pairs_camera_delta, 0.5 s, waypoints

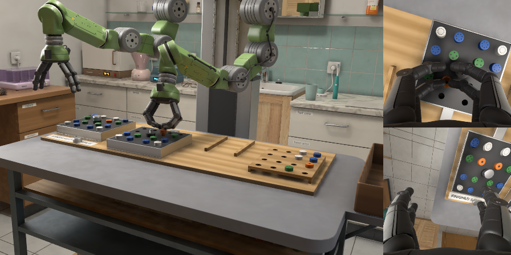R -479 -143 1428, -3 97 24, 97 8 -21, 126, tips 18 -74 147, 18 74 147, -18 74 147, -18 -74 147. L -98 6 1289, -11 98 -13, -98 -8 20, 6, tips 18 12 131, 18 -10 130, -18 -10 130, -18 10 130. Base. Camera 390, 3 -97 -24

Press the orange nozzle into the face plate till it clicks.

R: position x=+0 y=+0 z=+0 | L: position x=+2 y=+26 z=+5 rotation rx=+0.1 ry=+0.0 rz=-0.1 grip=-6 thumb thumb_x=+0 thumb_y=-11 thumb_z=-6 index index_x=+0 index_y=+16 index_z=-10 middle middle_x=+0 middle_y=+15 middle_z=-8 ring ring_x=+0 ring_y=-15 ring_z=-8 | base forward=+0 left=+0 turn_left=+0.0
